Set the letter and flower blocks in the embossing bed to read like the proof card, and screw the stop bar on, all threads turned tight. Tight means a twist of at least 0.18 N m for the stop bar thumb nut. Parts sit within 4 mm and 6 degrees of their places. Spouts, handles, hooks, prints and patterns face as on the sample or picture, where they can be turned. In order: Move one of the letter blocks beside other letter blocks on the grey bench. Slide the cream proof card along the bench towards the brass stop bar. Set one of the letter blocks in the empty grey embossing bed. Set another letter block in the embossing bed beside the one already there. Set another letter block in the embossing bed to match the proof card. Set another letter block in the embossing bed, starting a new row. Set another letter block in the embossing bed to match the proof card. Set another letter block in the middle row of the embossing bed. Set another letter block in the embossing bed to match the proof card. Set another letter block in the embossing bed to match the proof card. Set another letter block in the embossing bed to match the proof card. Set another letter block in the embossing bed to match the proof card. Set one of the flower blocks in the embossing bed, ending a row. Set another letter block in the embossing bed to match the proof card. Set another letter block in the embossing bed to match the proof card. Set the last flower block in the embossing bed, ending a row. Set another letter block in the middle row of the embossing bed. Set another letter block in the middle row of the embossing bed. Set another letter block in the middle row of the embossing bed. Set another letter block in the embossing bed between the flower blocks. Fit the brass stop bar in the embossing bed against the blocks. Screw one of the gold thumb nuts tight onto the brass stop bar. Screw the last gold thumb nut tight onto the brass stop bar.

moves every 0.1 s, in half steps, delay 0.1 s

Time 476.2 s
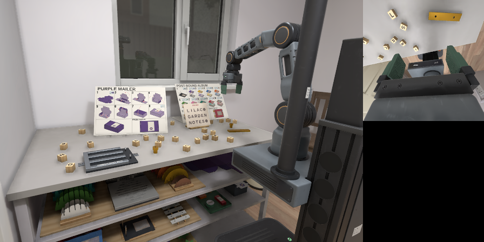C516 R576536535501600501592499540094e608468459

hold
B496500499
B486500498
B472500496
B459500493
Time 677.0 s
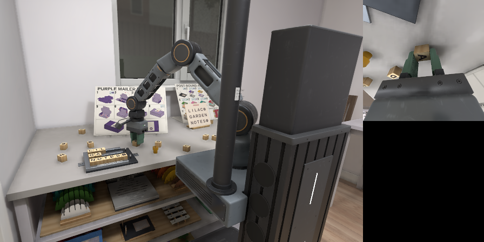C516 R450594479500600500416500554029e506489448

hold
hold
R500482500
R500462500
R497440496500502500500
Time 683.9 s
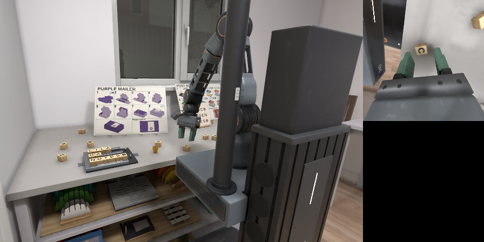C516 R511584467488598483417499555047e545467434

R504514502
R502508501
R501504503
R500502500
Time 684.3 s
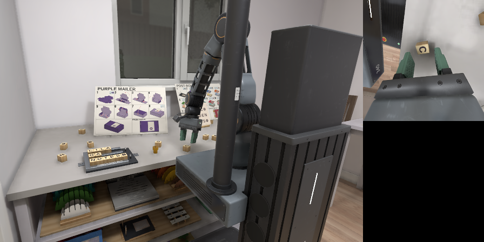C516 R512586467488598483417500555047e544468436

hold
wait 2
R500506500500498500500
R501512498
R501518498498498499500
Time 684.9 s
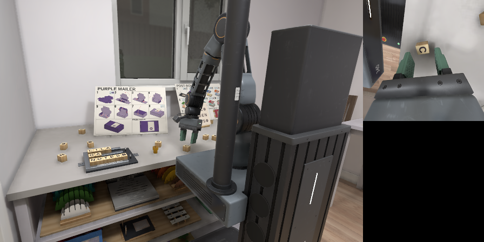C516 R512587467488598483416500555047e544468437

R501522498
R500520500500498500500
R500516500500500500476
R500512500
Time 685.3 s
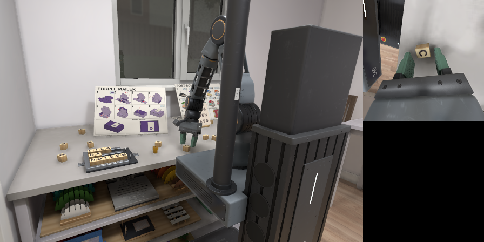C516 R512591467489598482416500554047e541469440

R499508502
hold
R500500500
hold
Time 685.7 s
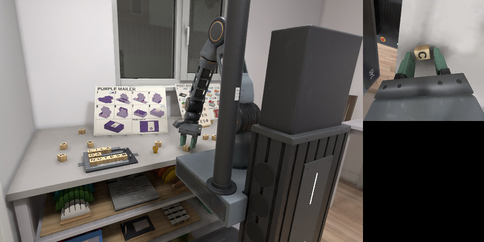C516 R512593467489598482416500554039e540470442

hold
hold
hold
R500480500
R500460500
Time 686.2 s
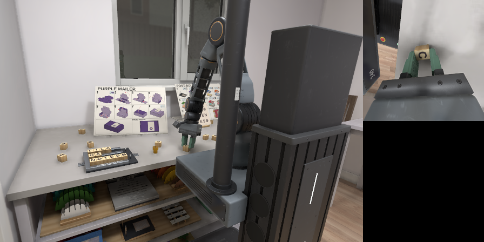C516 R512593467489598482416500554028e540470442

R496438498
R488432497
R470446494500504500500
R447472490500510500500
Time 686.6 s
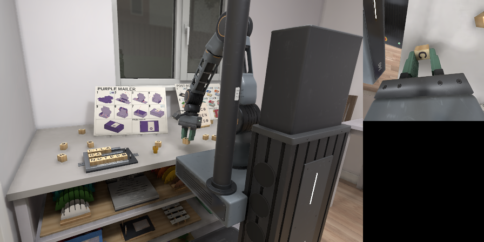C516 R511582467489598483416500554028e546467432

R418492487500516500500
R398498482500520500500
R380500478500522500500
R372500476499524502500
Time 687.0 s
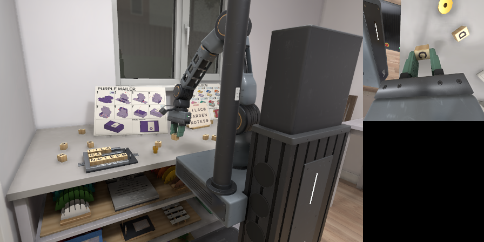C516 R495578464488598484422500562028e543467432

R368500474499524502500
R367498476499524502500
R365498475501524503500
R369500477501524503500
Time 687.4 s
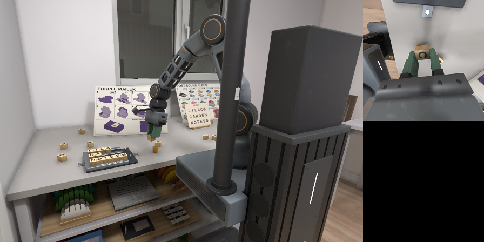C516 R468578459486598487434500575028e529471435

R374500477499524502500
R386504478499522502500
R409508482499518502500
R433514488499512502500
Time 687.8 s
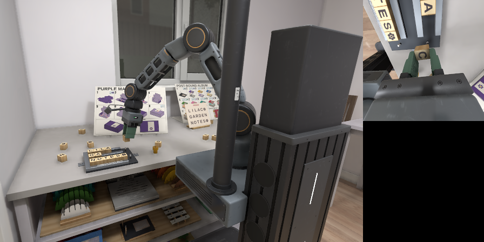C516 R442578454483598490447500585028e514478435

R461518494499508502500
R480518499
R493514501
R497508501
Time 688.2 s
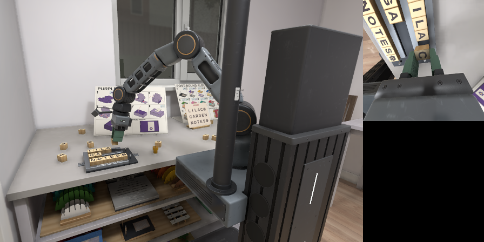C516 R432581452482598490453500588028e507483436

R500504500
R500502500
hold
hold
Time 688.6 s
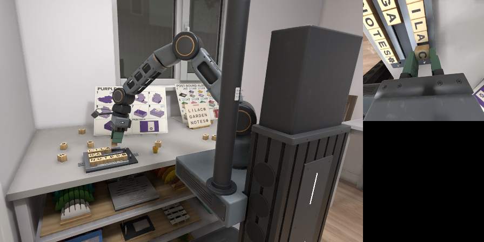C516 R432583452482598490453500588028e506484436

hold
R500508500
R500516500
R500524500
R500526500
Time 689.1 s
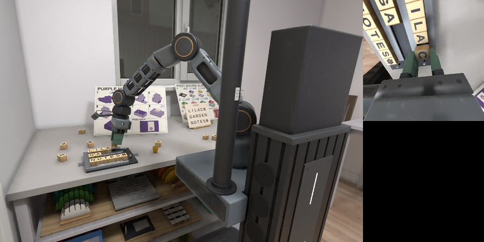C516 R432585452481598490453500588028e505485436

R500526500
R500520500
R500514500
R500512500
